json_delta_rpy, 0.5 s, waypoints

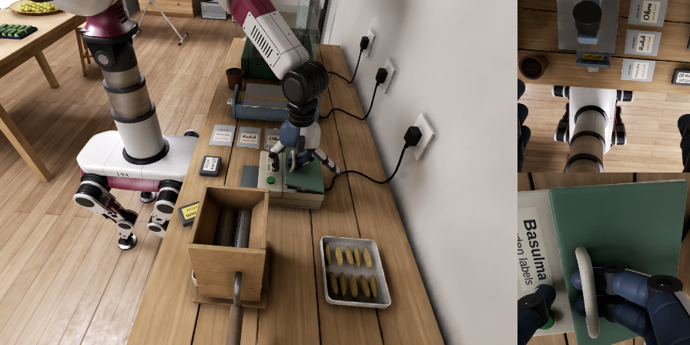R 638 -380 892, 6 0 -100, 100 1 6, 21, tips 0 -52 146, 23 -13 128, 0 -14 127, -23 102 129. L 459 -40 1192, 0 0 -100, 0 -100 0, 126, tips 0 76 145, 23 -74 147, 0 -74 147, -23 -74 147. Camera 554 -898 1391, -2 70 -72, 100 7 4

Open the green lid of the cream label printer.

{"right": {"position": {"x": 5.2, "y": 0.3, "z": 18.1}, "rotation": {"roll": 0.0, "pitch": -0.2, "yaw": 0.0}, "grip": 0.20, "thumb": {"thumb_x": 0.0, "thumb_y": 0.0, "thumb_z": -1.0}, "index": {"index_x": 0.0, "index_y": 2.6, "index_z": 3.2}, "middle": {"middle_x": 0.0, "middle_y": 4.8, "middle_z": 4.7}, "ring": {"ring_x": 0.0, "ring_y": 1.6, "ring_z": -1.1}}, "left": {"position": {"x": -0.4, "y": 0.1, "z": 0.2}}}
